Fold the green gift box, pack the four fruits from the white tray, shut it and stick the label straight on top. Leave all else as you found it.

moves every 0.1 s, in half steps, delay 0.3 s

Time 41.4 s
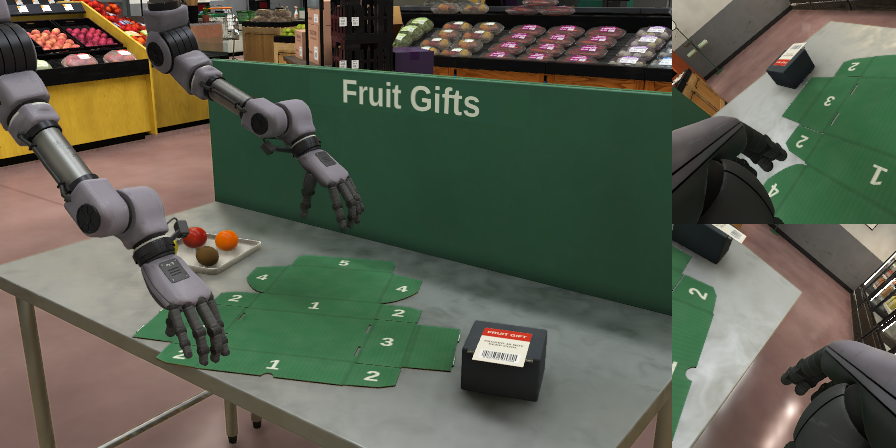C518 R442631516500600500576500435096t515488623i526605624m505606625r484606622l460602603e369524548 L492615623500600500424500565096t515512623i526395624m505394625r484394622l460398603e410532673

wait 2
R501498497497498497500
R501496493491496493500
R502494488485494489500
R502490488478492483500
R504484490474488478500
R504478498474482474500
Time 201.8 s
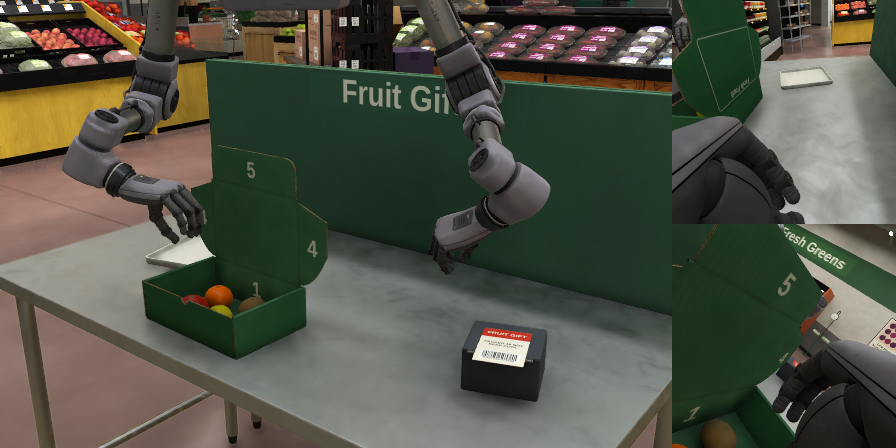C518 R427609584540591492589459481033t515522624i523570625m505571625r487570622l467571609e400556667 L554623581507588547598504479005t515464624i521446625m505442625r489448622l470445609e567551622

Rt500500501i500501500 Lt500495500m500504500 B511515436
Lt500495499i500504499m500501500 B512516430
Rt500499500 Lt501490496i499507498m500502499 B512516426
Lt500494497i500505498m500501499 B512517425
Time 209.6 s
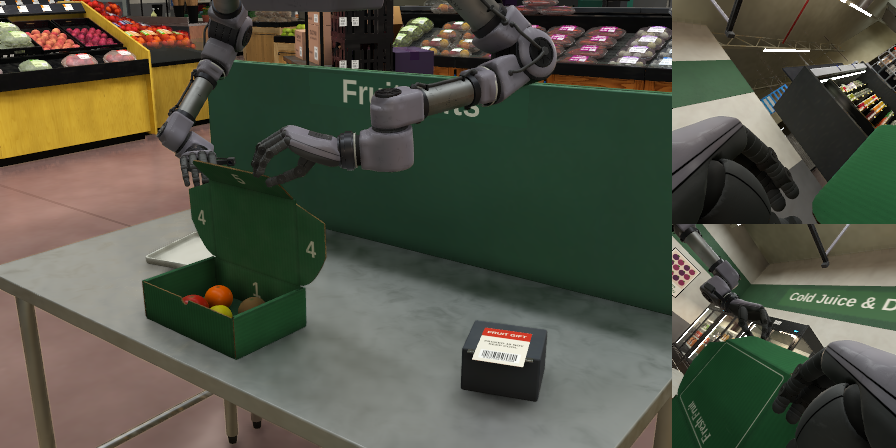C518 R431605642518565426515424437031t515523624i523570625m505570625r487570622l467571609e435525729 L474577564427568507567574493014t514469623i522438626m505441626r488440621l469440609e591527587

L593544520500514494500t500505500i500495500m500494500r500494500l499494500
L579556528500508500500t500501500i500499500m500498500r500498500l500498500
L564574534501498508500t501504500i500496500m500496500r500496500l499496500
L541584537503488514500m500497500
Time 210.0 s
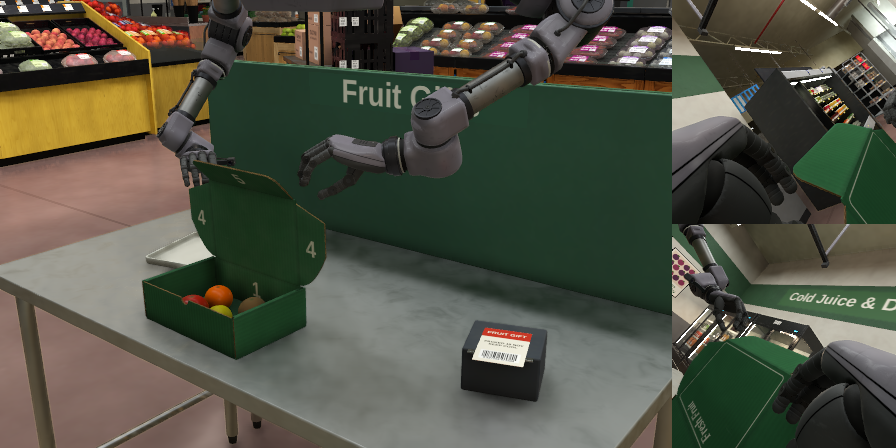C518 R431605642518565426515424437031t515523624i523570625m505570625r487570622l467571609e435525729 L494584566434573515571568483024t514473624i522433626m505434625r488434621l468433609e599510566

L522586538504484516500t501502500i500498500
L510568530503484514500
L502536516503490507500
hold
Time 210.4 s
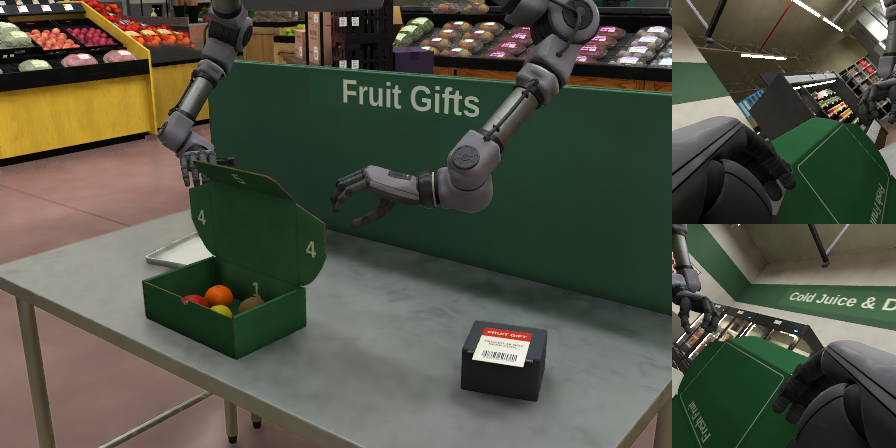C518 R431605642518565426515424437031t515523624i523570625m505570625r487570622l467571609e435525729 L505601574427567512566574489031t515476624i523430626m505430625r487430621l467429609e594522586

hold
hold
R487500484 L485500485
R472500468 L471500466
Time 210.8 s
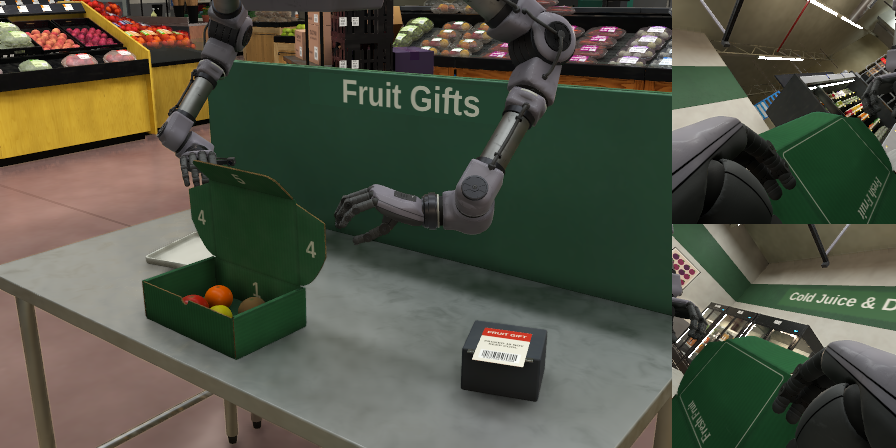C518 R431605642518565426515424437031t515523624i523570625m505570625r487570622l467571609e435525729 L505605575424564509564577493031t515476624i523430626m505430625r487430621l467429609e591526592

R466500460 L462500460
R471502462 L465500467
R478504463 L466502475
R483504464500498500500 L467504477498502501500
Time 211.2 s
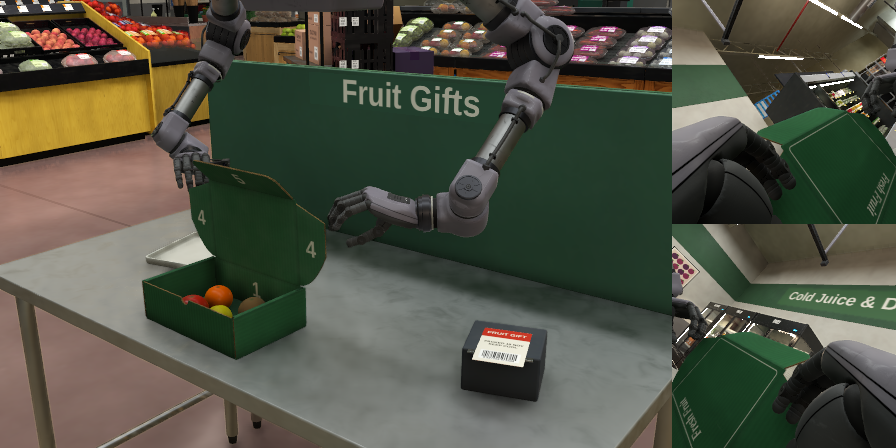C518 R426605636518565426515424437031t515523624i523570625m505570625r487570622l467571609e433528727 L500606570424564509564577493031t515476624i523430626m505430625r487430621l467429609e589529589

R481504458500492500500 L460506477500508500500
R480506452500484500500m500502501r500502500 L453506476500516500500
R483506444498470501500m500504502 L446506479500532500500r500496502
R493506440499456503500m500506502r499506502 L442506485499546498500m500494502r500494502
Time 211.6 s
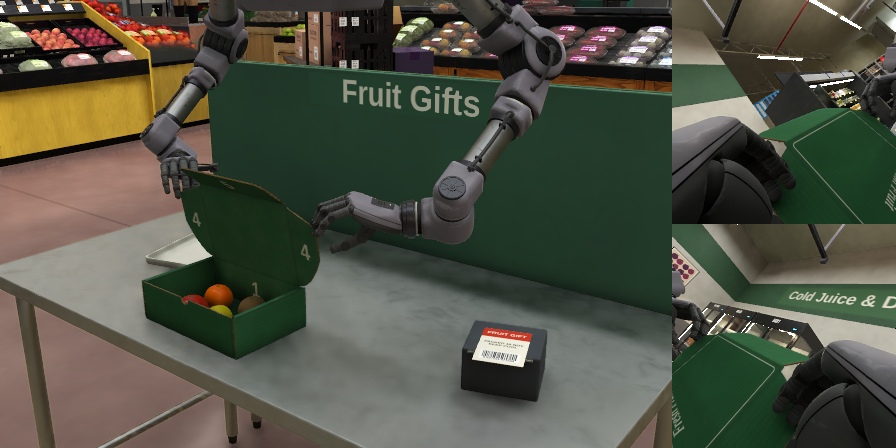C518 R421606629520564426516424437030t515523624i523570625m505567624r487566621l467571609e431533722 L493606564424564511563577491030t515476624i523430626m505433624r487433620l467429609e585534587

R506504446501450502500m500506502r500504501 L444506499499550498500m500494502
R517502456503450501500t500499500i500501500m500506502r500503501l500501500 L453502513499550498500t500501500m500494501r500497500l500499500
R512500478503456501500m500506501r500501500 L474500511499544498500m500495501r500499500
R497500499502466499500t500498500i500502500m500505501l500501500 L499500498499534498500i500498499m500495501l500498500
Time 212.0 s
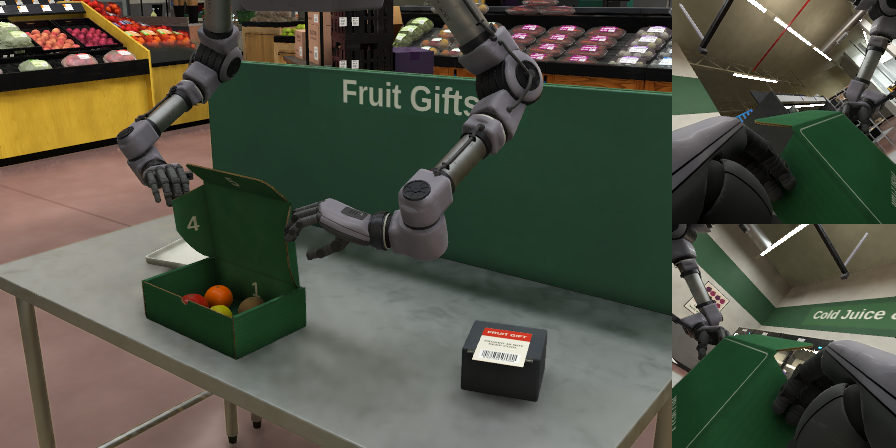C518 R420607617539564434533423445031t515523624i523570625m505569625r487571622l467571609e428544709 L482607562430564532558577473031t515476624i523430626m505431625r487429622l467429609e571545582

R477500523502480499500t500497500i500503500m500507500r500501499l499502500 L524500479t500503500i500496499m500494501r500499500l499497500
R457500537500494500500t500498500i500502500m500505500 L540500462500506500500t500502500i500498500m500496501r500500499l500498500
R460498538496502502500t500496500i500504500m500507500r500504500l499504500 L543496463498500505500t500505500i500496500m500494500r500497499l499496500
R470494532490502506500t500498500i500502500m500504500r500502500l500502500 L535494475493498509500t500503500i500498500m500496500r500498500l500498500
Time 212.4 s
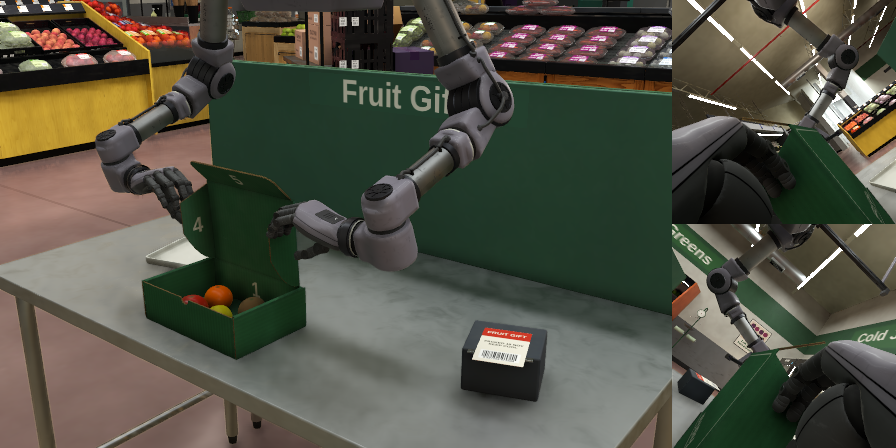C518 R419607616554564446545423455036t515522624i523572625m505574626r487573622l467573609e424549700 L481607561440564547550577460035t515478624i523428625m505426626r487427622l467427609e563550577

R492490523482498509500t500495500i500504500m500506500r500505500l499505500 L524492495487500516500t500505500i500495500m500494499r500495500l499495500
R509488516475496512500t500498500i500502500m500499500r500502500l500502500 L513488512484504524500t500502500i500498500m500501499r500498500l500498500
R517488510471496514500t500495500i500505500m500500499r500505500l499505500 L508486518483506527500t500505500i500495500m500499499r500495500l499496500
R520486507472496516500t500498500i500502500m500498499r500502500l500502500 L507486521483504527500t500502500i500498500m500501500r500497500l500498500
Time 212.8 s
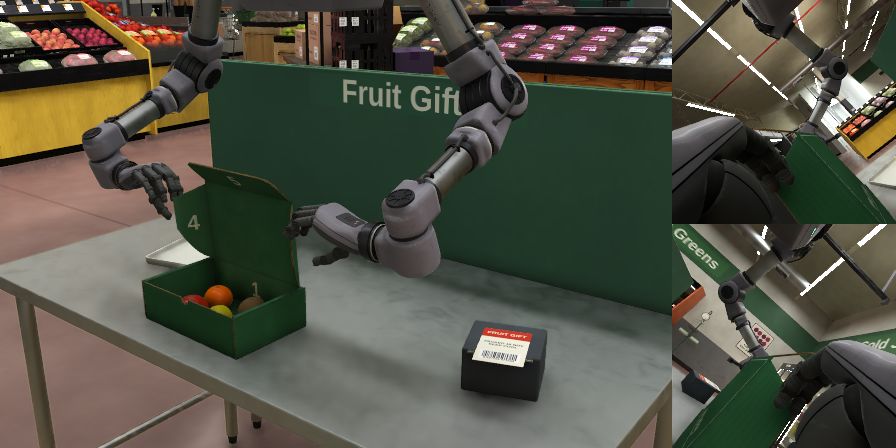C518 R413606623552562441548422460045t515518624i523576625m505581626r487576622l466577610e418545704 L488606556435562544545578456045t515482624i523424625m505420626r487424622l466423609e567547571

R522488506472496516500t500495500i500505500m500503500r500505500l499504500 L505488522481504527500t500505500i500495500m500497500r500495500l499495500
R522490506469496515500t500498500i500501500m500501500r500501500l500501500 L503490523481506527500t500502500i500499500m500499500r500499500l500499500
R522492502469494515500t500496500i500504500m500504500r500504500l499504500 L499492524481506527500t500504500i500496500m500496500r500496500l499496500
R524494501470494517500t500499500i500501500m500501500r500501500l500501500 L497494525482506529500t500501500i500499500m500499500r500499500l500499500
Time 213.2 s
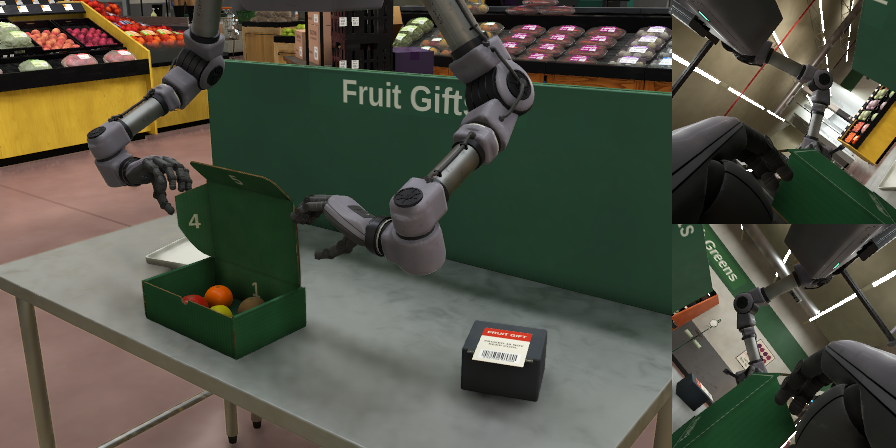C518 R417603625547554430559422479051t515514624i523580625m505580625r486581622l465581610e419544706 L489602560425553538527578444051t515486624i523420625m505419625r486419622l465419609e570545573

R526496500470494517500t500496500i500504500m500504500r500504500l499504500 L497498525482504529500t500504500i500496500m500496500r500496500l499497500
R525498498472496516500t500498500i500501500m500501500r500501500l500501500 L495500524480504525500t500501500i500499500m500499500r500499500l500499500
R528500495474496515500t500495500i500504500m500504500r500504500l499503500 L491498525481504523500t500504500i500496500m500496500r500496500l499497500
R530500490479496511500t500499500i500501500m500501500r500501500l500500499 L485498528485504521500t500501500i500499500m500499500r500499500l500499500
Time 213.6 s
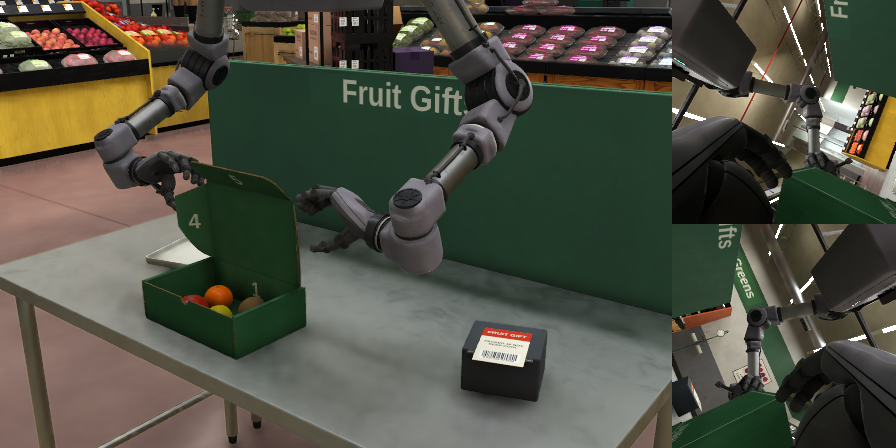C518 R422601625544542421568427499057t515511624i524583625m505584625r486584622l464584610e423545706 L489601565416541535508573432057t515489624i524417625m505416625r486417622l464416609e569546576

R533500480485496506500t500496500i500504500m500504500r500504500l499503499 L476500531491504515500t500504500i500496500m500496500r500496500l499498500
R535500470493498505500t500493500i501507500m500506500r499506500l499504499 L469500534496502506500t500507500i501494500m500494500r499494500l499495499
R538498465t500493500m500507500r499507500 L462500535t500508500i501493500m500493500r499493500l499494498
R536498468500500500500t500495500l500502499 L464500532t500506500
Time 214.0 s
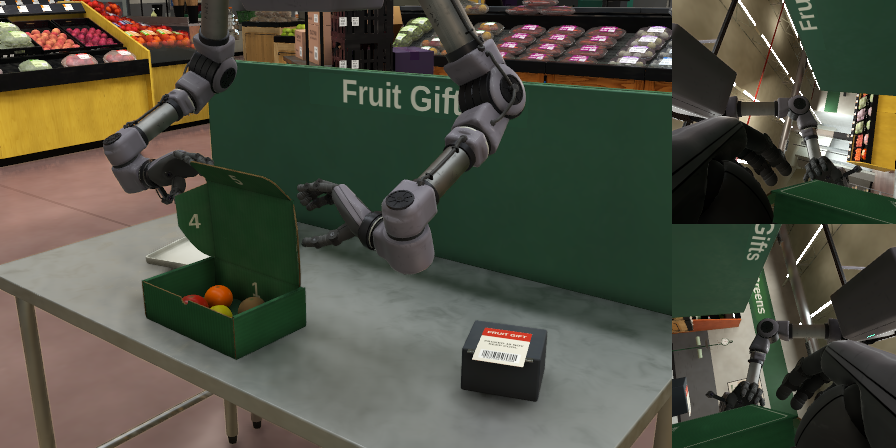C518 R429600622543532416574434513064t515507624i524586625m505587625r486587622l464586609e428547704 L485600571411532533495565424063t515492624i524414625m505413625r486414622l464413609e566549581

R524500479t501498500l500502499 L476500521t500503500
Lt501500500
L498500501
Rt502503500 L498500501t502498500
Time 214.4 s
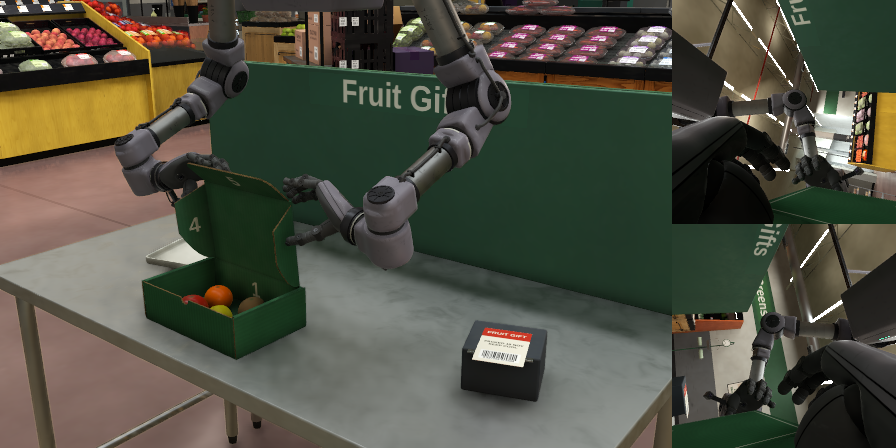C518 R436600616542532415575435513080t514497624i525593625m505593625r485593622l463589609e434550701 L478600578411532532495564424081t514503624i525407625m505407625r485407622l463409608e562551587

R498500496503500497500m500499500r500499500l499503499 L496500500502500499500t502496501i500501500m500501500r500501500l500499500
R490502480514504492500t501505501i500498500 L480502489508498488500
R480504463525506488500t501504501i500499500 L464504476516494476500t501495501
R475508454533508486500m500499500r500499500 L457508468518492469500t501493501i500503500m500501500
R473512455536508487500t502504500 L457510468517492467500t501491501i500504501m500502500r501506500l501503501
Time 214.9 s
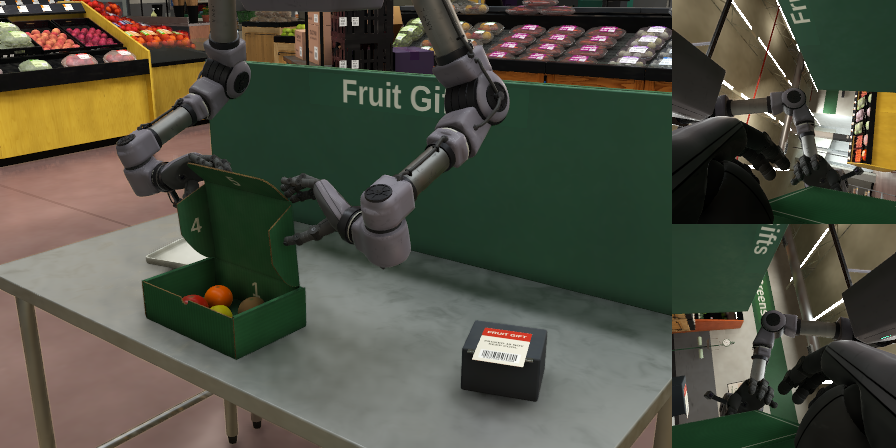C518 R435600615542533416574434511079t514498624i525593625m505593625r485593622l463590609e434550700 L478600577411533532497565424080t514502624i525407625m505407625r485407622l463409608e561551587

R472514453538510487500t501504500 L455514469517490463500t500498500i500499500m500501500r500501500l500499500
R472516453539510488500 L456516466517490463500i500498500r500499500l500499500
R473520455539508488500 L458520465515492463500m500499500
R473524455535506490500 L458522467514494466500
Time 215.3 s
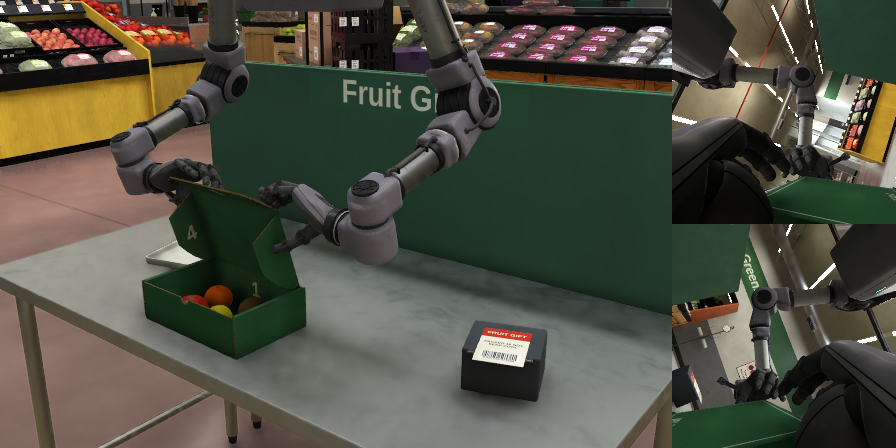C518 R430603607541550424568428490075t515501624i525592625m505592625r485592622l462592608e434553695 L470603571419549532517572433073t516498625i524411626m505408625r485411622l463410609e556554586

R472528458535504490500t499503501 L459526469514496466500
R474530459535504490500 L462530470512496467500
R476534462535502490500 L464534471512496467500t499497500
R479538465535502490500 L470538474515498468500t499496500
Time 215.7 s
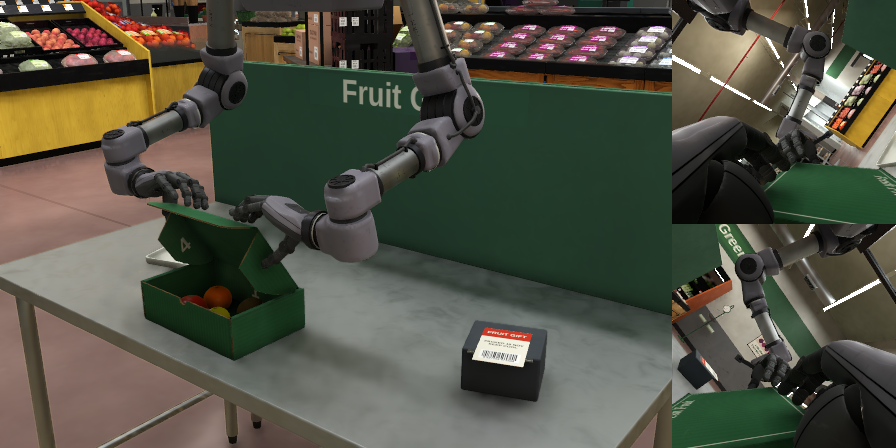C518 R424608598542566438561429466076t516501624i525592625m505592625r485592622l462592608e433556686 L462608564433566535540571443077t515500624i525408626m505408625r485408622l463408608e547557584

R480540467533500491500t498505500 L470540475515500468500t499495501
R482536471529500492500 L472536479512500471500t498494501
R494506492506500500500 L491506493501500493500
R511476515482500508500 L513474512492500518500t498493501
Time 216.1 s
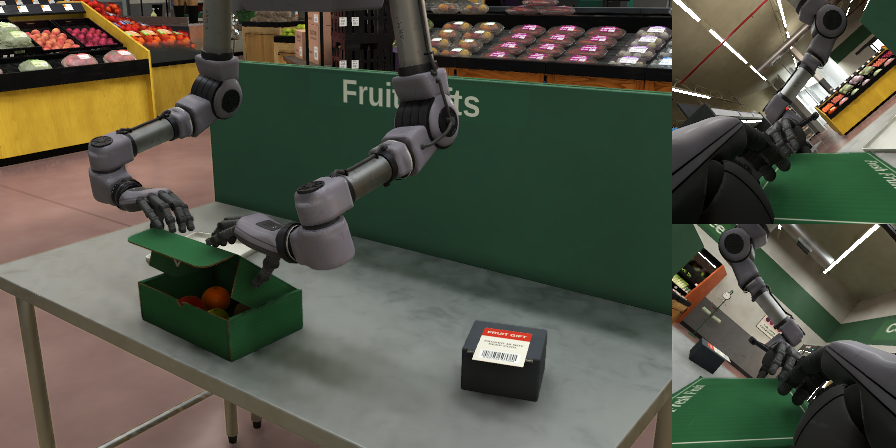C518 R420616591547576455555435447077t516500625i525592625m505592625r485592621l462592608e430559673 L456616559450576541558565451078t516501624i525408626m505408625r485408621l463408608e534560580

R524464531471500510500t498506501 L528464527488500529500t499495501m500501500
R521464530471500508500t500506501 L527464524488500529500t502492501i500503500m500502500l501503501
R514478518480500504500t502506501 L515478515492500518500t503491501i500504500r500501500l501505501
Rt503506501 L508492508
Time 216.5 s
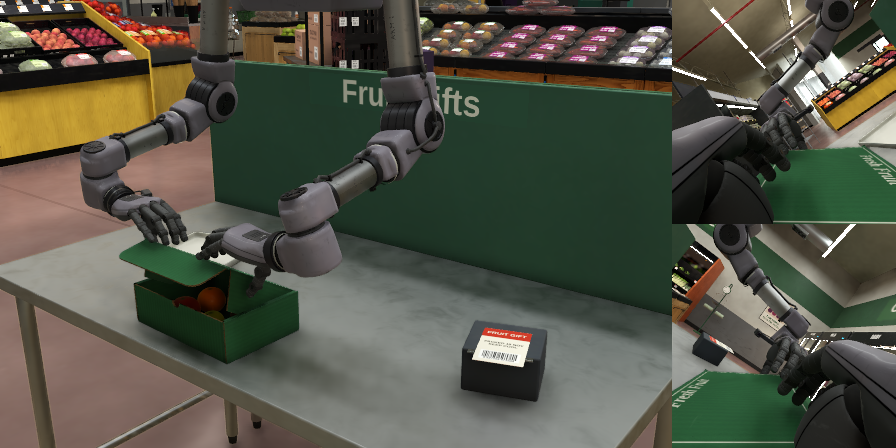C518 R419615591546577455556436448076t513500624i525592625m505592625r485594621l462592608e432559677 L455615559450576541558565450077t512501624i525408626m505408625r485407621l463408608e538559581

Rt504506501r500498500 Lm500501500
Rt504506500
Rt504506500 Lt503493500
R493498505t505503501i500503500m500503500r500501501l500502499 L503496492t503495500i500499500
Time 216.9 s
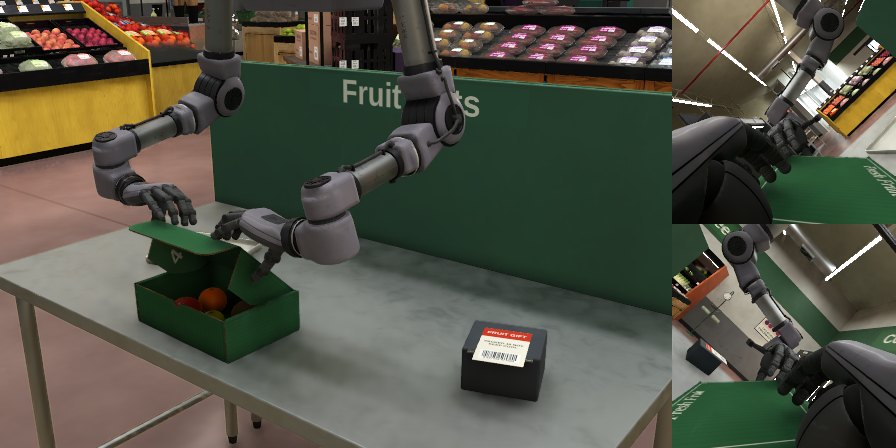C518 R421611594543573446558432455075t512501624i525592625m505592625r485593622l462592608e432557681 L458611561442573537551567446073t512499624i524412625m505410625r485407621l464413609e543558583

R470490512t505502501 L513488469500500500500t503497500i500497500m500498500r500500501l499498500
R453484523503502497500m500502500 L520476444497504499500t502501500i500495500m500496500r500499500l499497500
R448482537508502494500t500497500 L518462423488508496500t501504500i500495500m500496500r500498500l499496499
R456484546511504491500t498496499r500501499 L515454416480510493500t500504500m500497500l499495498
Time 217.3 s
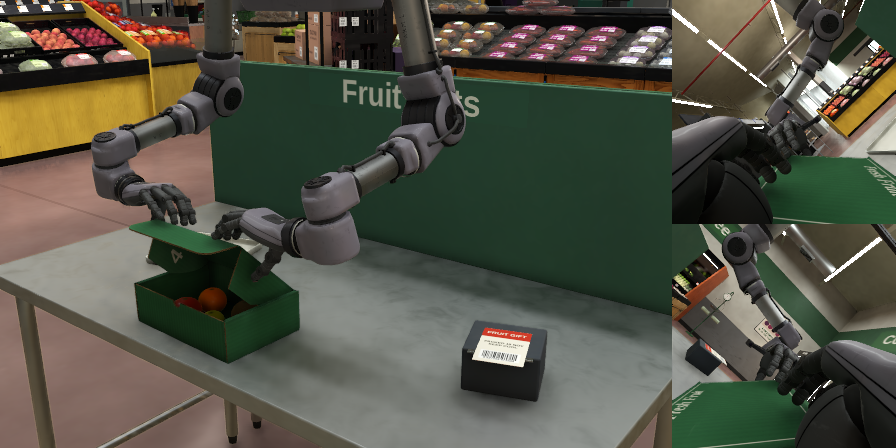C518 R420611594543572446558432456076t515503625i525593625m505594625r485594622l463592608e430557683 L459611560442572537551568447072t514498624i524412626m505410625r485407621l464413609e544558581

R461486553513504490500 L512448413477512490500
R477490559513508488500 L507450417477514492500
R510502561509516490500t499499500 L492460434482510494500
R544514564504522490500 L480472456490506496500
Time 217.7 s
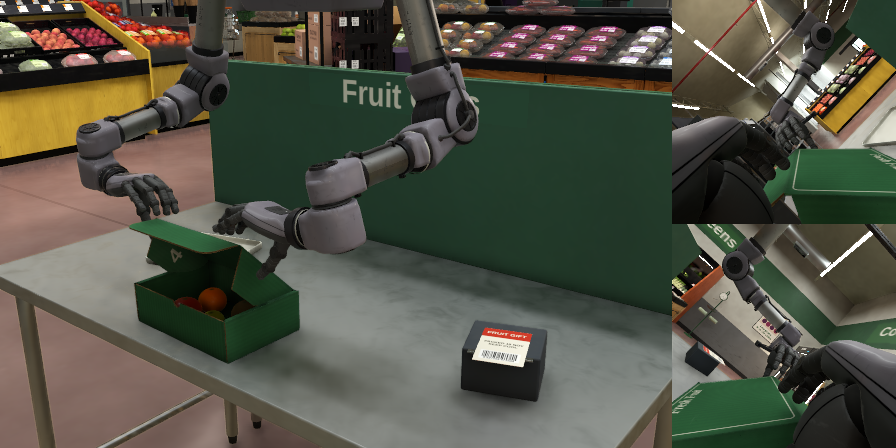C518 R410607603546573450554432450079t516501625i525594625m505595625r485594622l463591608e420552691 L463602543447578532549560437079t515501624i525406626m505406625r485405622l463409608e547555567

R572524564501528491500 L472482475
R581528555498530494500 L465488484
R591528543498530494500 L463492489
R589524517498530494500 L462494496
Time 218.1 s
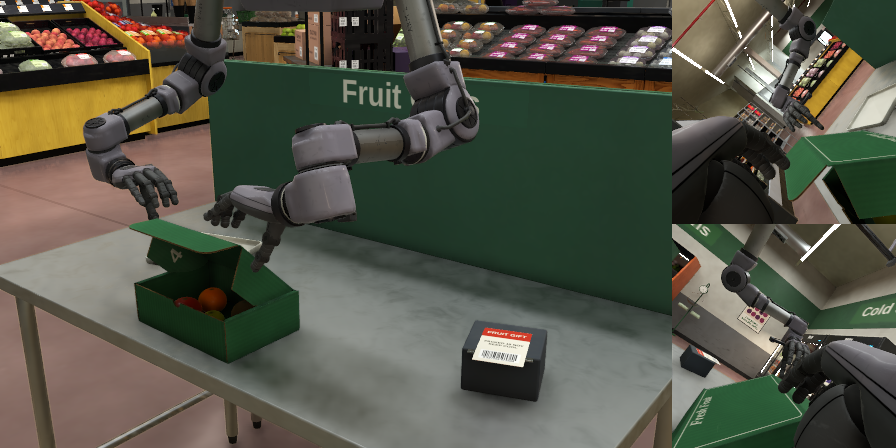C518 R414608616545573448541432440080t515499624i525594625m505595625r485595621l463591608e425545707 L460595530452584527547550427080t515501624i525406626m505405625r485405622l463409608e541554558

R583518475498526496500 L463496504
R580514443501522497500 L464498513
R578510427501520497500 L467498516
R577508425499520498500 L466498516
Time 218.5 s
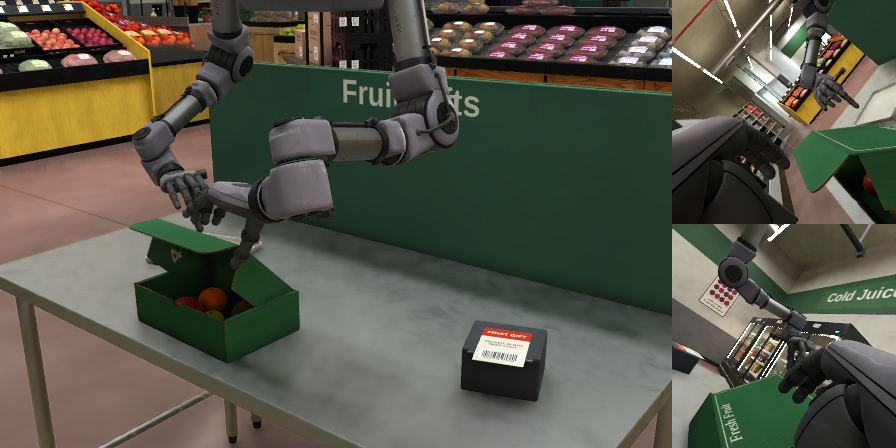C518 R433614622535570438524429433080t515499624i525594625m505595625r485595621l463591608e444542712 L452593528452584527547550427080t515501624i525406626m505405625r485405622l463409608e532556558

R572508427500518500500 L467500516
R561510432502516499500 L465504521
R536514446502510499500 L462510535
R511516463500506500500 L458516550
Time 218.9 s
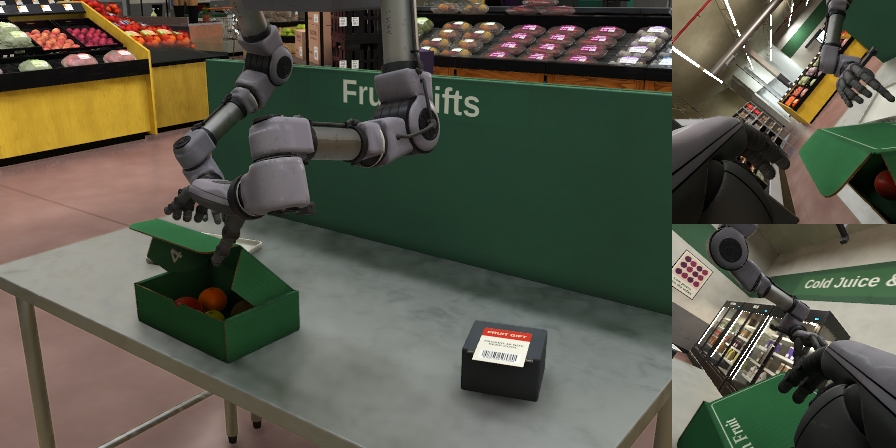C518 R450616607526570433512429431080t515499624i525594625m505595625r485595621l463591608e468544700 L445593532452584527547550427080t515501624i525406626m505405625r485405622l463409608e525557562

R490516476500502500500 L455518559
R484518483 L459518558
R482518483 L460520555
R486514486 L467516546
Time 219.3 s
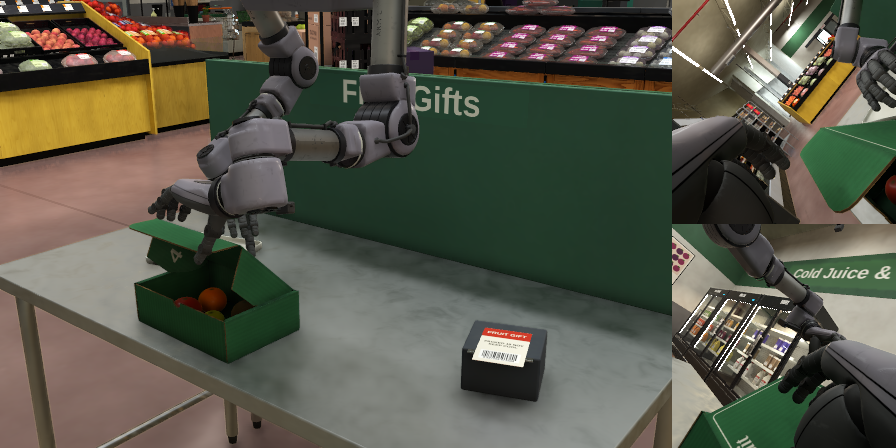C518 R456619596521570432507429429080t515499624i525594625m505595625r485595621l463591608e474546690 L436595540452584527547550427080t515501624i525406626m505405625r485405622l463409608e517559571

L484508524
R499502498
hold
L500500500
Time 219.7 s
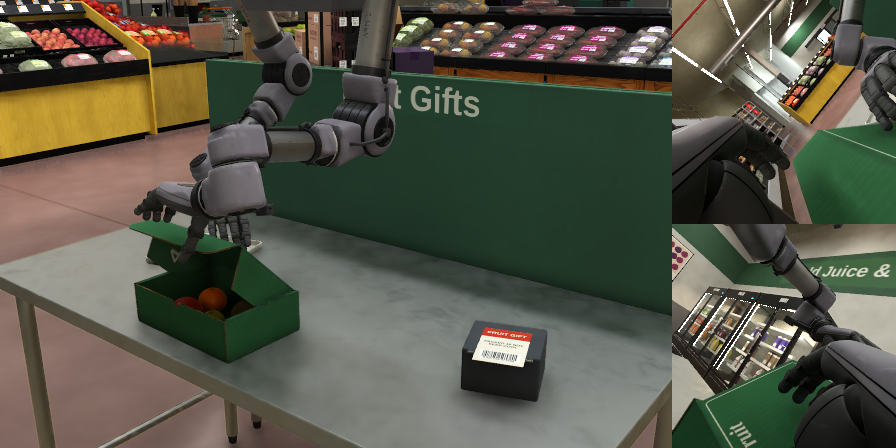C518 R452623593521570432507430429080t515499624i525594625m505595625r485595621l463591608e471549688 L429599551452584527547550427080t515501624i525406626m505405625r485405622l463408608e510560580

R500502500l499504499 L497508499
R500508500 L493528494
R499512498l499504498 L492544490
R499514498l500501500 L494548492
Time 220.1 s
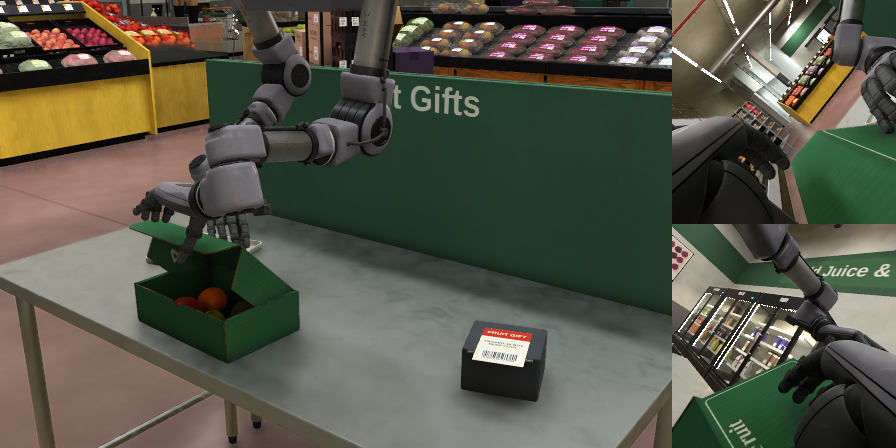C518 R452623593521570432507430429080t515499624i525594625m505595625r485595621l463591608e471549688 L429599551452584527547550427080t515501624i525406626m505405625r485405622l463408608e510560580

R500516500l500502499 L495546493
R500516500 L496544495
R500514500l500498501 L497546499
R500514500r500498501l501497502 L500546500
